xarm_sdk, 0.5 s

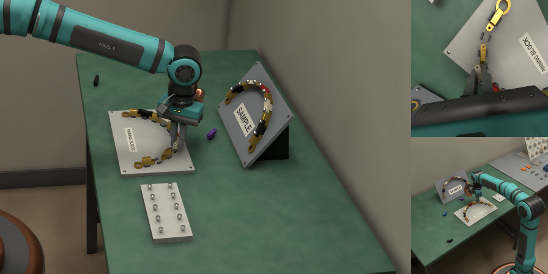R 661 74 44, -1 0 -100, -97 26 1, 10. Camera 738 -1436 1027, 0 84 -54, 99 6 9
arm.set_servo_cartesian([660.9, 73.6, 44.1, 179.7, -0.3, -104.8])
arm.set_gripper_position(77)

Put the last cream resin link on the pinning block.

arm.set_servo_cartesian([650.1, 76.2, 36.5, 179.7, 0.2, -105.3])
arm.set_gripper_position(0)
